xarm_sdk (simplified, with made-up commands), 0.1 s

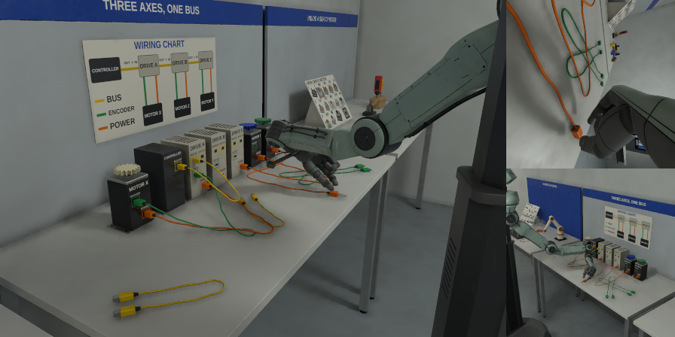R 535 343 41, -15 -66 -73, 97 -23 0, 15, tips 20 32 148, 20 80 150, 8 52 90, -13 49 80. Base. Camera -735 304 521, 92 22 -32, 24 -97 0
arm.set_servo_cartesian([535.2, 342.9, 41.3, 180.0, 42.8, 76.9])
arm.set_gripper_position(112)
arm.move_thumb(19.7, 31.9, 148.3)
arm.move_index(20.2, 79.8, 149.9)
arm.move_middle(8.2, 52.4, 89.9)
arm.move_ring(-13.5, 48.6, 79.9)
base.move(0.0, 0.0, 0.0)

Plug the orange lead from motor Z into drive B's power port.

arm.set_servo_cartesian([531.3, 341.7, 26.1, 180.1, 42.9, 76.9])
arm.set_gripper_position(113)
arm.move_thumb(19.9, 31.6, 148.4)
arm.move_index(20.6, 79.4, 150.1)
arm.move_middle(7.4, 52.4, 90.1)
arm.move_ring(-13.5, 48.6, 80.2)
base.move(-0.1, 0.0, 0.0)
